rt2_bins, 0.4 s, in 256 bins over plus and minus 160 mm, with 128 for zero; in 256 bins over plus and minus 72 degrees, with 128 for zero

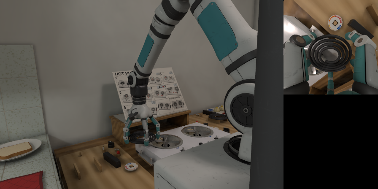R 543 39 117, 0 1 -100, 98 -19 0, 127, tips 0 -71 147, 68 -22 147, 43 58 147, -42 58 147, -68 -22 147. Base. Camera -157 409 446, 86 -47 -18, -49 -87 -5

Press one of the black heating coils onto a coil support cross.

0 114 55 133 128 128 128 74 128 128 128 128 128 128 128 128 128 128 128 128 128 128 128 128 128 128
